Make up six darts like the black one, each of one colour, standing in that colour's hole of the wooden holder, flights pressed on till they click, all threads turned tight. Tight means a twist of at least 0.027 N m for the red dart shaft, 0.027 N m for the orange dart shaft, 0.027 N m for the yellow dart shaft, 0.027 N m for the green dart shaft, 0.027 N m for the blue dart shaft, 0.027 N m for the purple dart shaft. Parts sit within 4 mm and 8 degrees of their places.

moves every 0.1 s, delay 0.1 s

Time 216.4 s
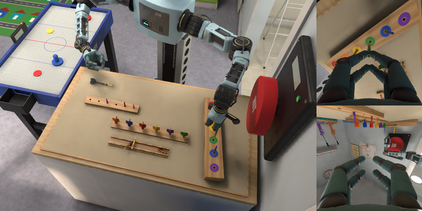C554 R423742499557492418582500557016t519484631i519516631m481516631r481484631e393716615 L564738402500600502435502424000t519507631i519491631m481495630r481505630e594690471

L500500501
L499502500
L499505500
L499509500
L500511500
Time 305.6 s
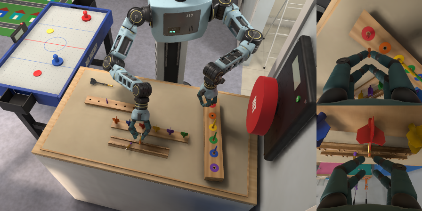C554 R480762403492579439599500488017t519483631i519517631m481517631r481483631e443740498 L562752443501600500554500416000t519508630i519492631m481494630r481504630e615701498

hold
R501503500
R501508500e498497499
R500515499e496496499
R500519498e497497499
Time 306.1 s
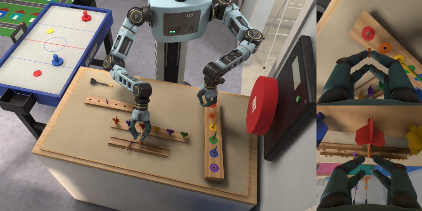C554 R480763403492579439599500488017t519483631i519517631m481517631r481483631e443740498 L562752443501600500554500416000t519508630i519492631m481494630r481504630e615701498

R500518498
R500514499
hold
R500503501
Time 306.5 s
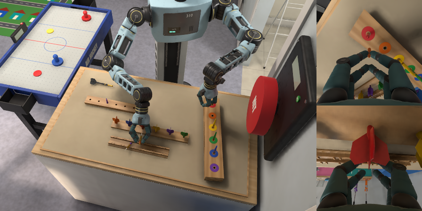C554 R480769402492579439599500488017t519483631i519517631m481517631r481483631e442739498 L562752443501600500554500416000t519508630i519492631m481494630r481504630e615701498

hold
hold
hold
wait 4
R501488503
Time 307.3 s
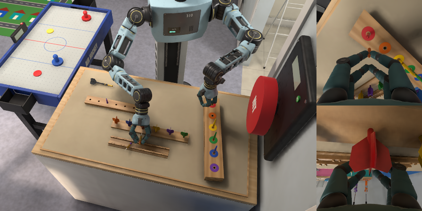C554 R480770402492579439599500488017t519483631i519517631m481517631r481483631e442739499 L562752443501600500554500416000t519508630i519492631m481494630r481504630e615701498

R501478504
R501477504500500499500
R500483503
R500489502
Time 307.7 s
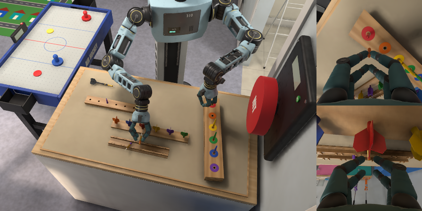C554 R480765403493579439599500488017t519483631i519517631m481517631r481483631e441738498 L562752443501600500554500416000t519508630i519492631m481494630r481504630e615701498

R500491502
hold
hold
hold
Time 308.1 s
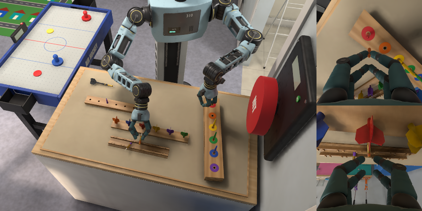C554 R480762403493579439599499488017t519483631i519517631m481517631r481483631e441737498 L562752443501600500554500416000t519508630i519492631m481494630r481504630e615701498

hold
R500503500
R500507500
R500514499500500501500
R500518498
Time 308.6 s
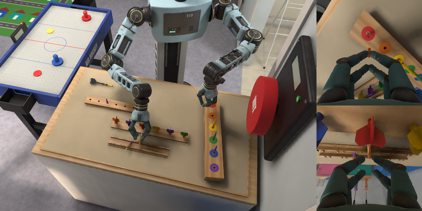C554 R480764403493579439599500488017t519483631i519517631m481517631r481483631e441738498 L562752443501600500554500416000t519508630i519492631m481494630r481504630e615701498

R500518498
R500514499
hold
R501503501
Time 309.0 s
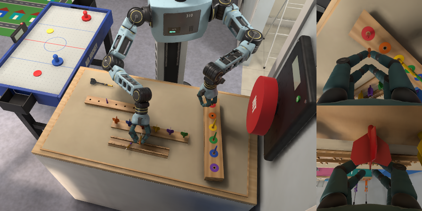C554 R479770402492579439599500488017t519483631i519517631m481517631r481483631e442739498 L562752443501600500554500416000t519508630i519492631m481494630r481504630e615701498

hold
hold
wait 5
R500488503
R500478504
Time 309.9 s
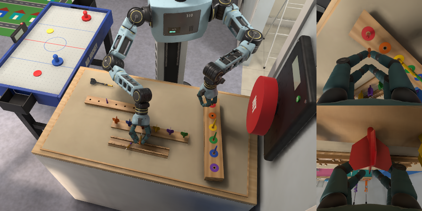C554 R480770402492579439599500488017t519483631i519517631m481517631r481483631e442739498 L562752443501600500554500416000t519508630i519492631m481494630r481504630e615701498

R500477505
R501483504
R501490503
R501492502
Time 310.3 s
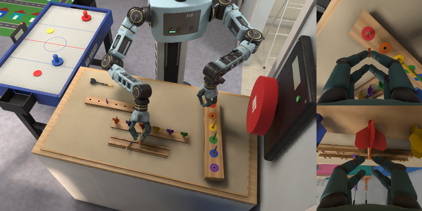C554 R480764403492579439599500488017t519483631i519517631m481517631r481483631e441738498 L562752443501600500554500416000t519508630i519492631m481494630r481504630e615701498

hold
hold
hold
hold
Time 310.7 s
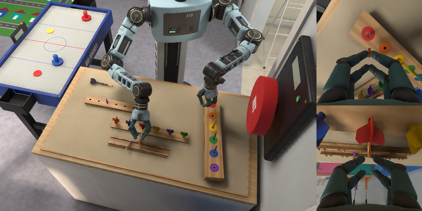C554 R480762403492579439599500488017t519483631i519517631m481517631r481483631e441737497 L562752443501600500554500416000t519508630i519492631m481494630r481504630e615701498

R500503501
R500507500
R500514499
R500518498
R500518499
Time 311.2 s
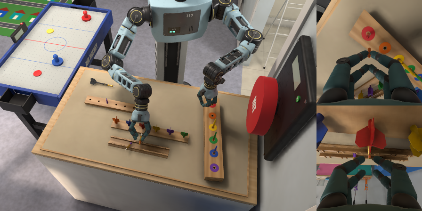C554 R480764403492579439599500488017t519483631i519517631m481517631r481483631e441738498 L562752443501600500554500416000t519508630i519492631m481494630r481504630e615701498

R500514499
R500508500
hold
hold
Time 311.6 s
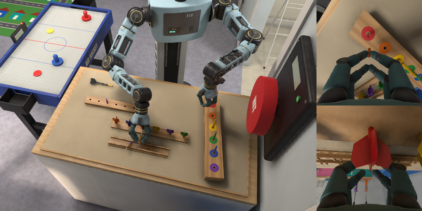C554 R479770402492579439599500488017t519483631i519517631m481517631r481483631e442739499 L562752443501600500554500416000t519508630i519492631m481494630r481504630e615701498

hold
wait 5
Rt500506500i500494500m500495500r500505500
hold
Rt500506500i500494500m500495500r500505500
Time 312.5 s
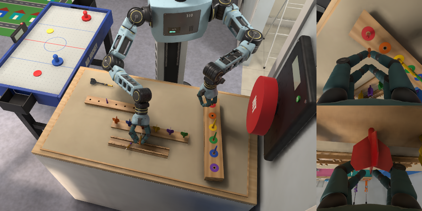C554 R479770402492579439599500488012t519486631i519515631m481515631r481485631e442740499 L562752443501600500554500416000t519508630i519492631m481494630r481504630e615701498

Rt500506500i500494500m500495500r500505500
Rt500502500i500499500m500495500r500505500
R501499501t500500499i500499499m500495500r500505500
Rt500500499m500495500r500505500
